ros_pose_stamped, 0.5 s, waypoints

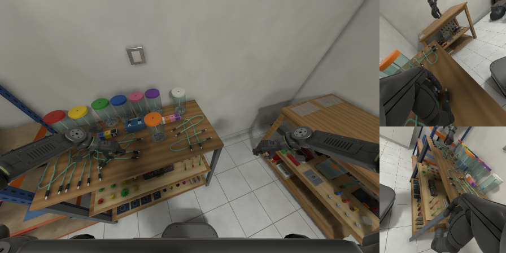R 436 -357 92, -9 4 -100, 34 94 0, 15, tips 14 20 90, 14 59 91, 5 36 63, -8 34 56, -18 33 50. L 435 363 91, -9 -3 -100, -35 94 0, 15, tips 14 -20 90, 14 -59 91, 6 -36 62, -8 -34 55, -18 -33 50. Base. Head 0 49. Camera 130 1 672, 66 0 -75, 0 -100 0
right_pose: {position: {x: 0.4363, y: -0.3567, z: 0.0918}, orientation: {x: -0.175, y: -0.983, z: -0.010, w: 0.049}}
right_gripper: {position: 0.0154}
right_thumb: {thumb_x: 0.0136, thumb_y: 0.0197, thumb_z: 0.0904}
right_index: {index_x: 0.0140, index_y: 0.0590, index_z: 0.0914}
right_middle: {middle_x: 0.0050, middle_y: 0.0365, middle_z: 0.0625}
right_ring: {ring_x: -0.0083, ring_y: 0.0338, ring_z: 0.0556}
right_little: {little_x: -0.0177, little_y: 0.0329, little_z: 0.0503}
left_pose: {position: {x: 0.4351, y: 0.3626, z: 0.0913}, orientation: {x: 0.176, y: -0.983, z: 0.009, w: 0.048}}
left_gripper: {position: 0.0151}
left_thumb: {thumb_x: 0.0137, thumb_y: -0.0199, thumb_z: 0.0903}
left_index: {index_x: 0.0141, index_y: -0.0591, index_z: 0.0912}
left_middle: {middle_x: 0.0057, middle_y: -0.0362, middle_z: 0.0624}
left_ring: {ring_x: -0.0081, ring_y: -0.0338, ring_z: 0.0551}
left_little: {little_x: -0.0178, little_y: -0.0326, little_z: 0.0500}
base: {forward: 0.0000, left: 0.0000, turn_left: 0.000}
head: {pan: -0.001, tilt: 0.849}

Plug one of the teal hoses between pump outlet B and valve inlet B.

right_pose: {position: {x: 0.4374, y: -0.3570, z: 0.0911}, orientation: {x: -0.175, y: -0.983, z: -0.010, w: 0.049}}
right_gripper: {position: 0.0156}
right_thumb: {thumb_x: 0.0136, thumb_y: 0.0196, thumb_z: 0.0904}
right_index: {index_x: 0.0137, index_y: 0.0587, index_z: 0.0921}
right_middle: {middle_x: 0.0050, middle_y: 0.0365, middle_z: 0.0629}
right_ring: {ring_x: -0.0083, ring_y: 0.0339, ring_z: 0.0552}
right_little: {little_x: -0.0170, little_y: 0.0329, little_z: 0.0503}
left_pose: {position: {x: 0.4361, y: 0.3622, z: 0.0909}, orientation: {x: 0.176, y: -0.983, z: 0.009, w: 0.049}}
left_gripper: {position: 0.0150}
left_thumb: {thumb_x: 0.0140, thumb_y: -0.0203, thumb_z: 0.0897}
left_index: {index_x: 0.0140, index_y: -0.0592, index_z: 0.0910}
left_middle: {middle_x: 0.0058, middle_y: -0.0362, middle_z: 0.0626}
left_ring: {ring_x: -0.0082, ring_y: -0.0339, ring_z: 0.0550}
left_little: {little_x: -0.0176, little_y: -0.0328, little_z: 0.0505}
base: {forward: 0.0553, left: -0.0482, turn_left: 0.174}
head: {pan: 0.001, tilt: 0.848}
